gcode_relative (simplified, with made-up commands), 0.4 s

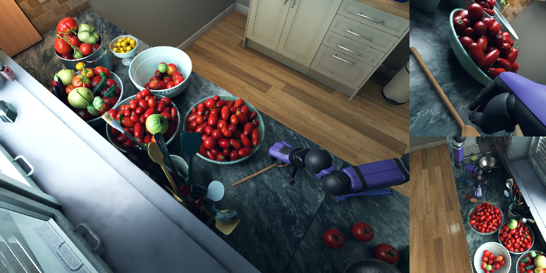R 287 59 70, -2 -13 -99, 99 -16 0, 0, tips 15 43 123, 23 55 121, 7 52 123, -9 32 79, -18 32 70. Base. Camera 257 529 929, 33 -38 -86, -77 -63 -1

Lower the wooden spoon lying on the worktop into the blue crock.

G91 G1 X0.2 Y-0.2 Z-4.8 A0.2 B-0.2 C-2.1 S23.5
M100 (thumb) 0.3 -16.5 -0.3
M100 (index) 0.1 13.3 1.9
M100 (middle) 0.2 15.1 0.2
